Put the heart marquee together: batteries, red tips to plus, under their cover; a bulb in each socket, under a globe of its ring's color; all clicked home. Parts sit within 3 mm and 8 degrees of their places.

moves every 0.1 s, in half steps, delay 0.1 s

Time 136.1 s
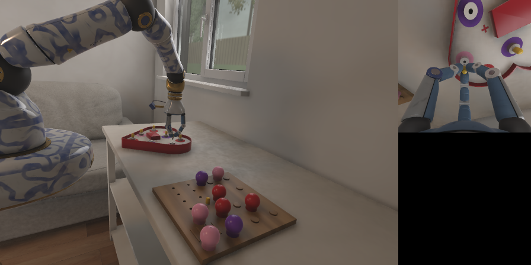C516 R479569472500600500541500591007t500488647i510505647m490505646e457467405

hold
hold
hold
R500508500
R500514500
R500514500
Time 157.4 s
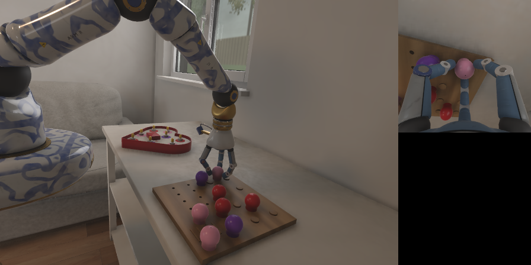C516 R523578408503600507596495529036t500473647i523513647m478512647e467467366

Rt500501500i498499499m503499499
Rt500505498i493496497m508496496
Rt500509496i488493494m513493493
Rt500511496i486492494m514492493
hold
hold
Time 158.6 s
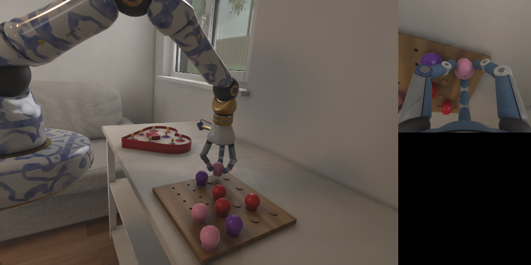C516 R523573408503600508596495529034t500473646i522513646m479512647e465464366

R467452567
R457472586e487482539
R452490593e492492546
R452498593e494498552
R451500596
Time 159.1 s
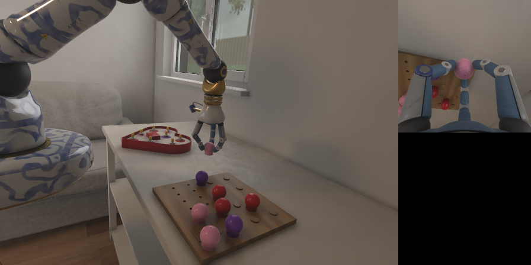C516 R515562426504600507596495528034t500473646i522512646m479512647e461458374

R450500594
R450500594
R453500594
R452500593
R452498593e492518556
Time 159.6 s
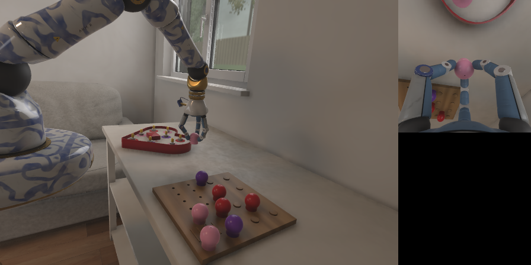C516 R502563452504600507596495529034t500473646i522512646m479511646e458459390

R452498593
R452500593
R452500593
R451500596
R453498594
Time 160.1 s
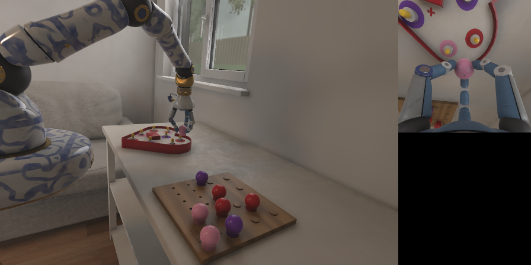C516 R487562480504600507596495529034t500473646i522512646m479511646e453466411

R452500593
R452500593501498502500
R452500593
R453500592t500509496i491494496m511494495
R458500581t500510496i490493496m512493495
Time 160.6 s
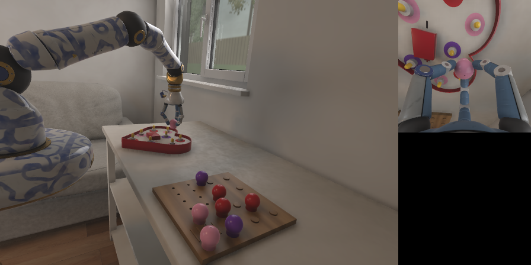C516 R474562506503600507595495529034t500473646i522512646m479512646e444480430

R467504567i489493495m512493494
R480506547t500510496i488493495m513492494
R487508529t500509497i489494496m511493495
R493506515t500508497i491494496m510493496
R498506504t500507497i492495497m508494496
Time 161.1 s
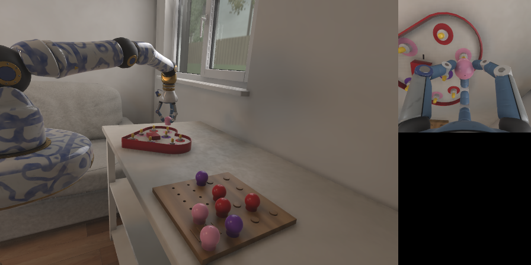C516 R468564519503600507595495529034t500474646i522512646m480512646e436492439

hold
R502500499
hold
hold
hold
R503514498
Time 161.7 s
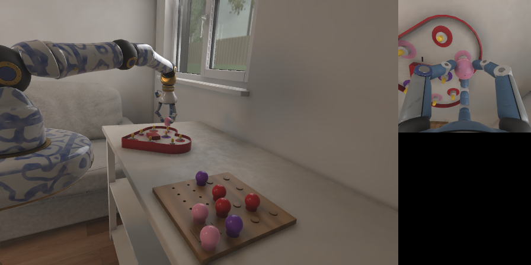C516 R467565520503600507595495529034t500473646i522512646m479512646e436493440

R505528496
R503530498
R502522499
R500520500
R500518500
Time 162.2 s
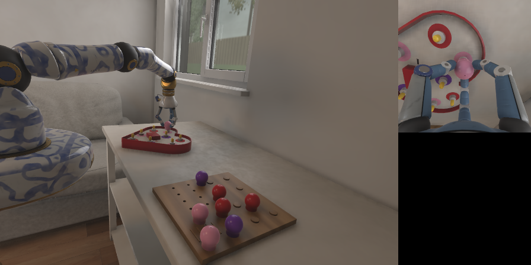C516 R468570519503600507595495529034t500473646i522512646m479512646e437495440

R500510500
hold
R500500500
hold
R500500500t500509497i490494496m511493495
R502506499t500515494i483490492m517489491
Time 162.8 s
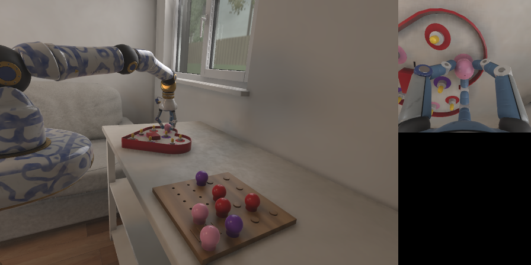C516 R468573519503600507595495529034t500473646i522512646m479512646e437497440

R500512497t500516493i481489490m519488489
R500514497
R500518497t500518492i478488488m522486488
R500522497t500520491i476486486m524485486
R500524497t500522490i473485485m526483484
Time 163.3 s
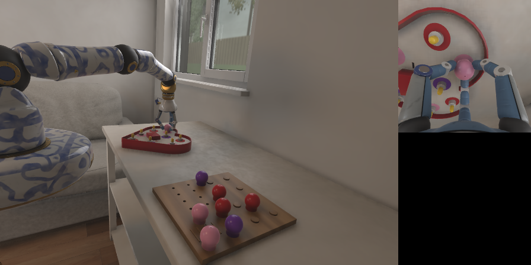C516 R468574519503600508595494529033t500474645i521512645m480512645e437497440

Ri473485484m527484483
hold
R500522497
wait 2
R502510499t500518493i477487488m523486487
R502498499t500515494i479489490m520487489
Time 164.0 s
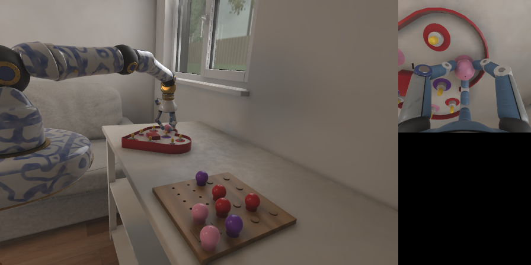C516 R468575519503600508595495529032t500475645i522512645m481512645e437497440

R502496499t500514495i482490491m518489491
R502496499t500513495i483491492m517490492
R502496499t500512496i484492493m516491493
Ri485492494m515491493
R502496499t500511496i486493494
Rm514492493
Rt500508497i489494495m511494495
R502498499t500503499i496498499m504498499
R502500499t500499500i501500500m499500500
R500498500t500499500i501501500m499501500
R500494500t500499500i501501500m498501500
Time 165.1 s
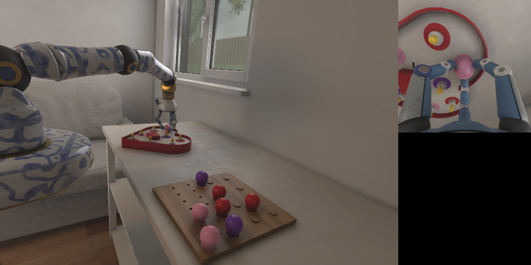C516 R468574519503600507595495529037t500472646i523512646m479512646e437497440

R499482498t500498500i502502500m498501500
R501468494t500495500i505503500m494504500
R508458477500502500500t500492500i508505500m491505500e521450475
R516458454t500494500m491505500e538428454
R524470428498504501500i504503500
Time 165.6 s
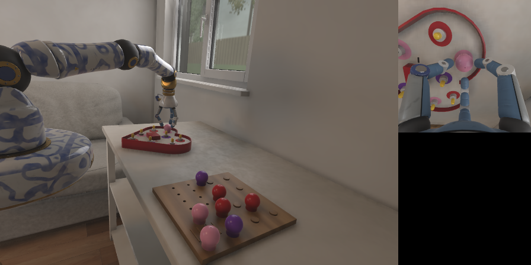C516 R469568517504600507596494529048t500466646i528515646m474515646e439491437

R531486410
R535494402497504502500
R534498401497506502500
R534500401497506502500
R534500401497504502500
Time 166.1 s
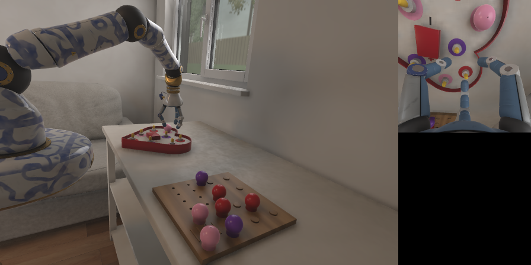C516 R477564494503600506597495525058t500463646i532518646m468519646e449470419

R533500403496504501500
R535500402497506500500e517466435
R535500402498506501500
R535500402497504502500
R535500402497504502500
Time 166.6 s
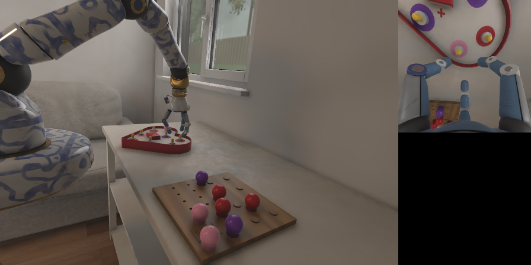C516 R487564464503600505598496520058t500463646i532518646m468519646e454458398

R535500402497506502500
R535498402
R535498402497504500500
R535500402498506501500e506488444
R535500402497506502500e507492442
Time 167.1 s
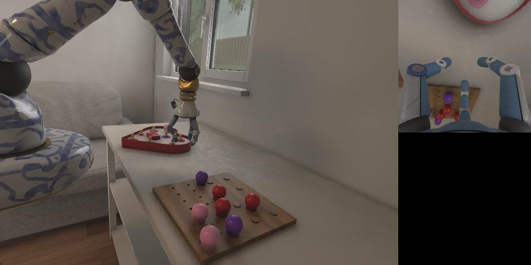C516 R495564440502600503599498516058t500463646i532518646m468519646e454453386

R535500402497504502500e505494446
R535500402497504500500e502494449
R536500404497506500500
R534504405498506501500
R529510419498504501500
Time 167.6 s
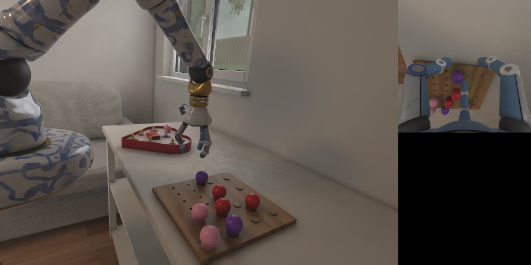C516 R505564413501600501599499511058t500463646i532518646m468519646e455451371

R523516436498504501500
R515522459
R507522480497502500500
R502516493
R500508500
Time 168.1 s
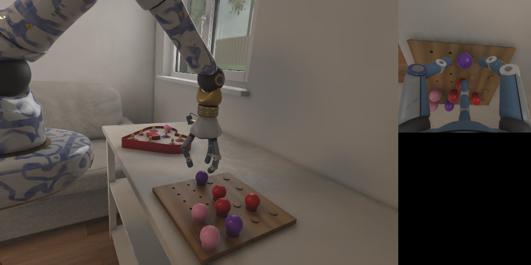C516 R510569398500600500600500508058t500463646i532518646m468519646e457454364

R500504500500500500500
R500502500
hold
hold
hold
R501516502t500504500i496498500m504498500
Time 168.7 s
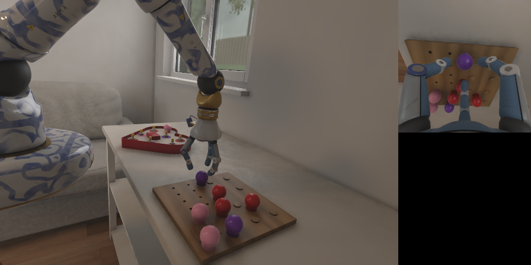C516 R510570398500600500600500508058t500463646i532518646m468519646e458454364

R501530502
R501532502t500504500i496498500m504498500
R498524501t500504500i496498500m504498500
R498518501t500504500i496498500m504497500
R500512500t500504500i496498500m504497500
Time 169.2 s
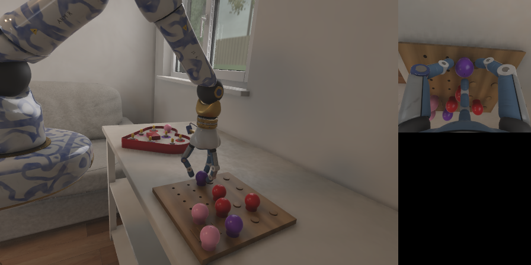C516 R510577398500600500600500508047t500469646i527515646m473516646e461457366

Rt500504500i496498500m504497500
Rt500504500i496498500m504498500
Rt500504500i496498500m504498500
Rt500504500i499499500m504498500
Rt500503499i495497498m505497498
Rt500506497i490494495m510494495
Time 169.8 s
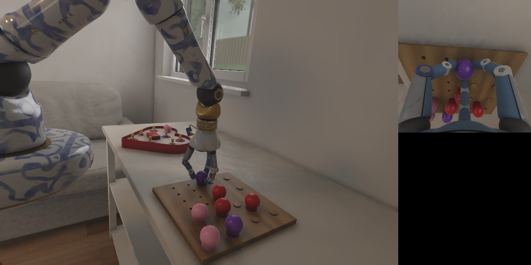C516 R510578398500600500600500508036t500474647i523513647m477513647e461458366

Rt500510496i485491493m514492493
Rt500510496i486492494m513493494
hold
R500498500
R500488500
R500476500m512493495
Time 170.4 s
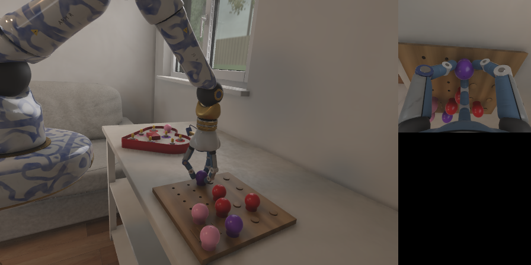C516 R510578398500600500600500508034t500475646i522512646m479512646e461458366

R499456498
R497440502e474472489
R489430526e472470499
R478436551
R467458577
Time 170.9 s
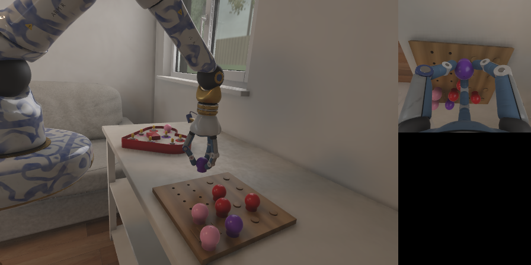C516 R508563402500600500600500508034t500475646i522512646m479512646e454450366

R462482590
R460496597
R458500598
R458500598
R458500598e502512550
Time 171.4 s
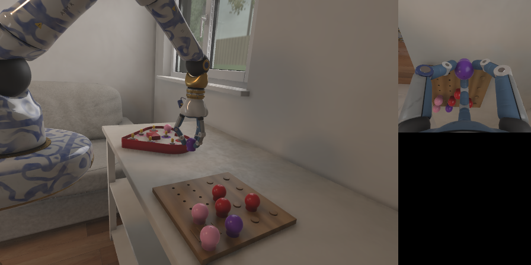C516 R499559424500600500600500508034t500475646i522512646m479512646e452449378

R459500600
R460500597
R458500598
R458498598
R458500598501500502500
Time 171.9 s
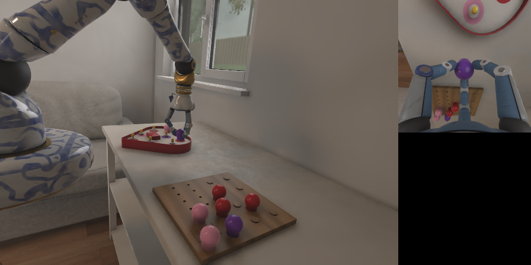C516 R487559454500600499600500508034t500475646i522512646m479512646e451454397

R458500598
R460500597e492534560
R460498597e490538560
R460500597e485540563
R458502595e481544566
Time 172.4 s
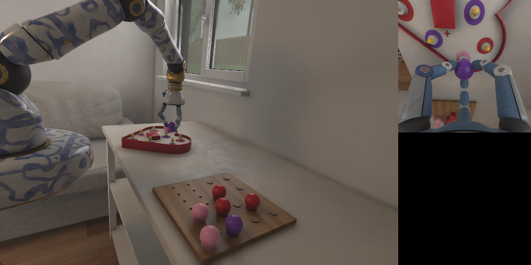C516 R477559478500600499600500508034t500475646i522512646m479512646e449462411

R465508583
R471516566
R482520540
R493520520
R498514507
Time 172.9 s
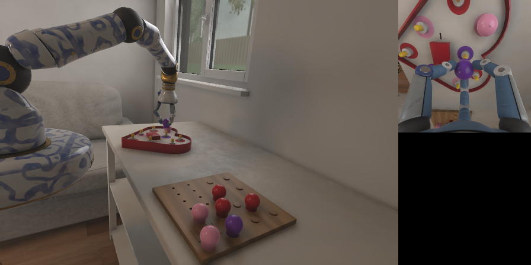C516 R469562498500600499600500508034t500475646i522512646m479512646e445473425

R500508500
R500504500
R502502499
hold
hold
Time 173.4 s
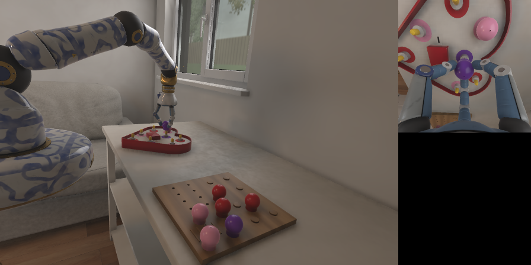C516 R469565499500600500600500508034t500475646i522512646m479512646e445475426

R500500500
hold
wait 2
R500514500
R500526500
R500528500
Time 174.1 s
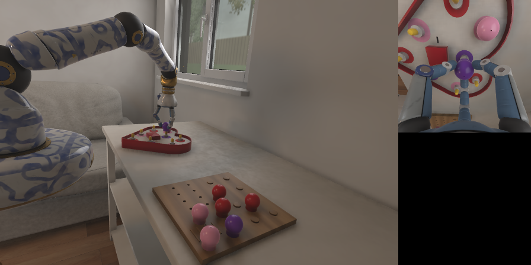C516 R469567499500600500600500508034t500475646i522512646m479512646e445475427

R500522500
R500520500
R500518500
R500510500
hold
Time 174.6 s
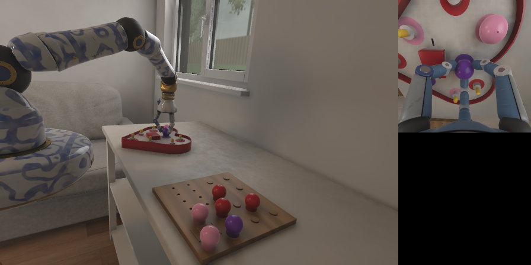C516 R469573499500600500600500508034t500475646i522512646m479512646e445479428

hold
R500506500t500513495i485491493m516492493
R499512498t500520491i476486487m524487487
R499516498t500522489i473485484m527485484
R500518497
R500522497
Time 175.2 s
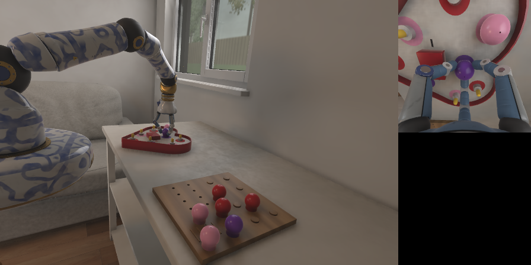C516 R469574499500600500600500508033t500476645i521512646m479512646e445479428

R500524497
R499524498i472484484m527485484
hold
hold
R500510500t500517493i476487488m523487488
R500500500t500515494i479488490m520489490
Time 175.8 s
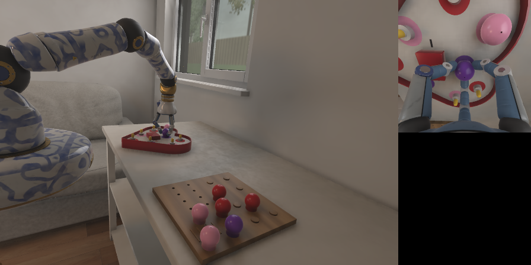C516 R469575499500600501600499508032t500476645i521512645m479512645e445479428

R500496500t500513495i481489491m518490491
R500496500t500512495i483490492m516491492
R500496500t500511496i484491493m515492493
Ri485492493
Rt500510496m514493494
Ri486492494
Rt500508497i489494496m510495496
R500498500t500503499i496498499m504498499
R500500500t500499500i501500500m499500500
Rt500499500i501501500m499500500
R500496500t500498500i502501500m499501500
